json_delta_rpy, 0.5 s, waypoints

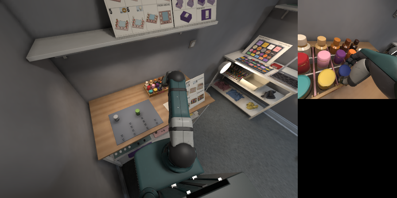R 741 -185 63, 15 24 -96, 77 -63 -4, 36, tips 15 19 124, 24 70 126, 6 71 125. Base. Head -16 51. Camera 13 152 859, 60 -17 -78, -27 -96 0

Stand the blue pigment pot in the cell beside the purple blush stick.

{"arm": {"position": {"x": 0.0, "y": -0.1, "z": 0.3}, "grip": 0.45, "thumb": {"thumb_x": -0.1, "thumb_y": -4.8, "thumb_z": 0.2}, "index": {"index_x": 0.1, "index_y": 4.6, "index_z": 0.2}, "middle": {"middle_x": 0.0, "middle_y": 4.5, "middle_z": 0.4}}}
